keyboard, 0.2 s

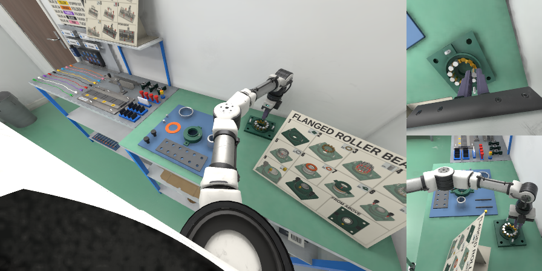R 353 521 583, 0 100 0, 67 0 74, 12. Base. Head 26 50. Camera 1438, 0 77 64, 100 0 0

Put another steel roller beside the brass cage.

> a1 f1 x4
